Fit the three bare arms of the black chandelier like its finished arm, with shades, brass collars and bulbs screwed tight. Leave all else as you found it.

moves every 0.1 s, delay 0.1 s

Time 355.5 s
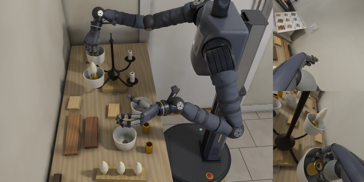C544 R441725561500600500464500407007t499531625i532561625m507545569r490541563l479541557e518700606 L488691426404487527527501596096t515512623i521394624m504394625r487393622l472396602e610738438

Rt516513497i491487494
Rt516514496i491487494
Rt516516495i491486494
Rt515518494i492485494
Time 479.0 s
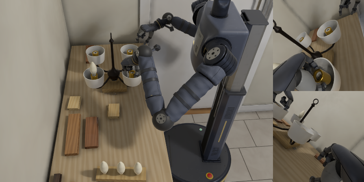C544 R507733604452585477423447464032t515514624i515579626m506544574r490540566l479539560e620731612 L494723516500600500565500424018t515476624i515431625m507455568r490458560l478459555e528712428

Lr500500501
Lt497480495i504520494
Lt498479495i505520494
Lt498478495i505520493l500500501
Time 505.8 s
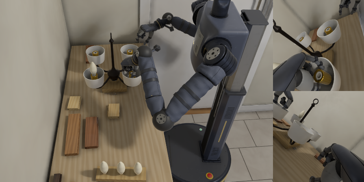C544 R507733604452585477423447464032t515514624i515579626m506544574r490540566l479539560e620731612 L494724516500600500565500424019t503476624i526430626m507455570r490458561l479459556e528713428

Lt509495499i492505499
Lt504485497i498515497
Lt502479495i501521495
L500500500t498480495i503520494
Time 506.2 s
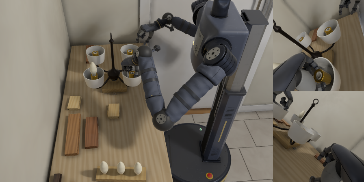C544 R507733604452585477423447464032t515514624i515579626m506544574r490540566l479539560e620731612 L494724516500600500565500424018t514476624i515431625m507455570r490458561l479459556e529713428

Li504520494
Lt498480495i505520494
Lt498479495
Lt499478495i504521493
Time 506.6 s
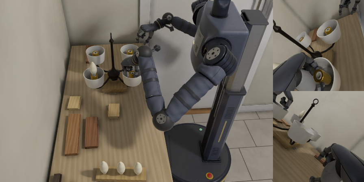C544 R507733604452585477423447464032t515514624i515579626m506544574r490540566l479539560e620731612 L494724516500600500565500424016t510475624i519432625m507455570r490458561l479459556e529713428

Lt500477495
Lt501476496i501522494
Lt503476497
Li496521494
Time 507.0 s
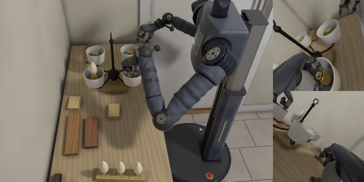C544 R507733604452585477423447464032t515514624i515579626m506544574r490540566l479539560e620731612 L494724516500600500565500424011t502471624i527435625m507455570r490458561l479459556e529713428

Lt497497500i504503500
Lt496501500i506500500
Lt496502500i505499499
L500501500t501504500i500496499
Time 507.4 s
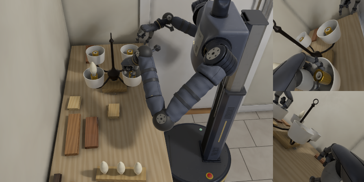C544 R507733604452585477423447464032t515514624i515579626m506544574r490540566l479539560e620731612 L494724516500600500565500424009t496470624i533437626m507455570r490458561l479459556e529713428

Lt509508500i492492500
Lt516509500i485491500
Lt516507499i483494500
Lt511500499i489501499
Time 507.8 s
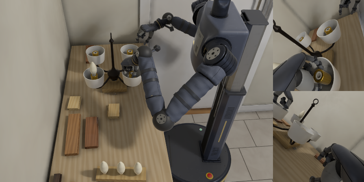C544 R507733604452585477423447464032t515514624i515579626m506544574r490540566l479539560e620731612 L494724516500600500565500424021t507478625i523428625m507455570r490458561l479459556e529713428

Lt505489498i496511498
Lt503481496i501519496
Lt498479495i503521495
hold
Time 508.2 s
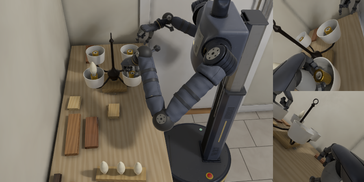C544 R507733604452585477423447464032t515514624i515579626m506544574r490540566l479539560e620731612 L494724516500600500565500424018t514476624i515431625m507455570r490458561l479459556e529713428

Lt497480495i504520494
Lt498479495i504520494
Lt499478495i504521493
Lt500477495i503521493
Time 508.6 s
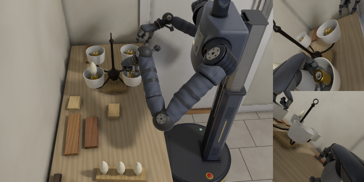C544 R507733604452585477423447464032t515514624i515579626m506544574r490540566l479539560e620731612 L494724516500600500565500424016t508475624i519432625m507455570r490458561l479459556e529713428

Lt501476496i502522494
Lt503476496
Lt505476497i498521494
Lt497497500i504504499
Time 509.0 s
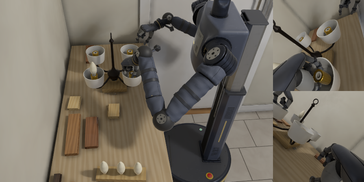C544 R507733604452585477423447464032t515514624i515579626m506544574r490540566l479539560e620731612 L494724516500600500565500424009t500470624i528436626m507455570r490458561l479459556e529713428

Lt497500500i505501499
Lt496502500i505499500
Lt499503500i502497500
Lt505507500i495493500
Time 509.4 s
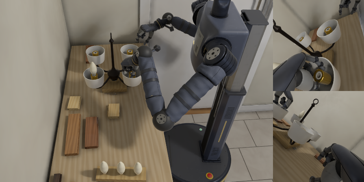C544 R506733604452585477423447464032t515514624i515579626m506544574r490540566l479539560e620731612 L494724516500600500565500424009t495470624i534437625m507455570r490458561l479459556e529713428

Lt513509500i487491500
Lt517508500i483493500
Lt514503500i487498500
Lt508493499i494508499
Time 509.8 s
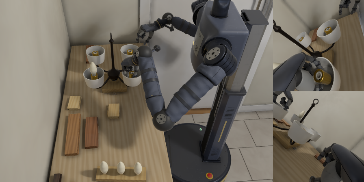C544 R507733604452585477423447464032t515514624i515579626m506544574r490540566l479539560e620731612 L494724516500600500565500424022t510479624i519427625m507455570r490458561l479459556e529713428

Lt504483496i500517496
Lt502479495i502521495
Lt498480495
Lt497480495i503520494
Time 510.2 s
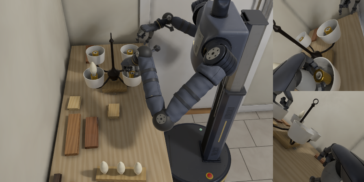C544 R507733604452585477423447464032t515514624i515579626m506544574r490540566l479539560e620731612 L494724516500600500565500424017t514476624i515431625m507455570r490458561l479459556e529713428

Lt497479495i504520494
Lt498478494i505521493
Lt498477495
Lt500476495i503522493
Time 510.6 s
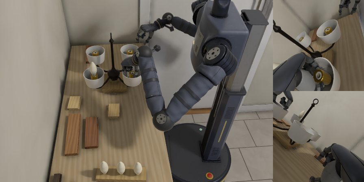C544 R507733604452585477423447464032t515514624i515579626m506544574r490540566l479539560e620731612 L494724516500600500565500424016t508475624i521432625m507455570r490458561l479459556e529713428

Lt501476496i501522494
Lt503476496i499522494
Lt506476496i496522493
Lt497498500i503502499
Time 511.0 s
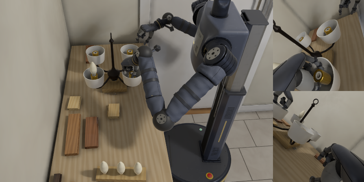C544 R507733604452585477423447464032t515514624i515579626m506544574r490540566l479539560e620731612 L494724516500600500565500424008t499469624i529437625m507455570r490458561l479459556e529713428

Lt496502501i504499500
Lt497504500i502497500
Lt502506500i498494500
Lt510508500i490492500
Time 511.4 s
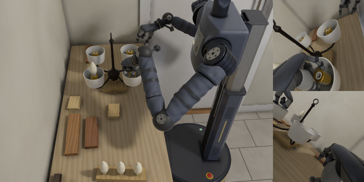C544 R507733604452585477423447464032t515514624i515579626m506544574r490540566l479539560e620731612 L494724516500600500565500424010t495470624i534436625m507455570r490458561l479459556e529713428

Lt517509500i485491500
Lt516506500i485495500
Lt510498499i491503499
Lt505487498i497514498
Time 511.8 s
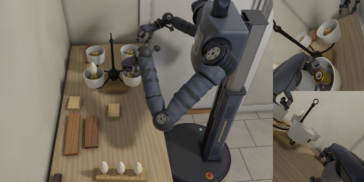C544 R507733604452585477423447464032t515514624i515579626m506544574r490540566l479539560e620731612 L494724516500600500565500424023t512479624i517427625m507455570r490458561l479459556e529713428

Lt503480496i501520496
Lt498480495i503521495
hold
Lt497480495i504520494
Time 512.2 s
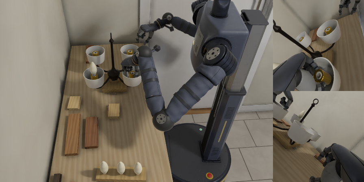C544 R507733604452585477423447464032t515514624i515579626m506544574r490540566l479539560e620731612 L494724516500600500565500424017t513475624i516431625m507455570r490458561l479459556e529713428

Lt498479495i504521493
Lt498478495i504521493
Lt499477495i503521493
Lt501476496i502522494
